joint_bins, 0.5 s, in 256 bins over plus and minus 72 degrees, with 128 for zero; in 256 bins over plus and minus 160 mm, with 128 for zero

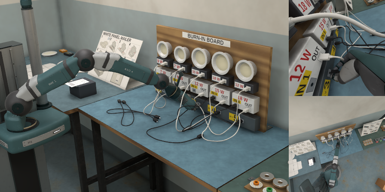R joints -56 55 63 17 97, 481 689 46, -16 84 -52, 86 -15 -50, 3, tips 14 34 124, 16 58 126, 6 45 63. Torso joints 473. Base. Camera 1540 -670 802, -67 64 -38, 71 71 -5

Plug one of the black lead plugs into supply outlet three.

127 129 127 130 128 0 128 131 126 129 125 125 128 128 128 128 128 128 128
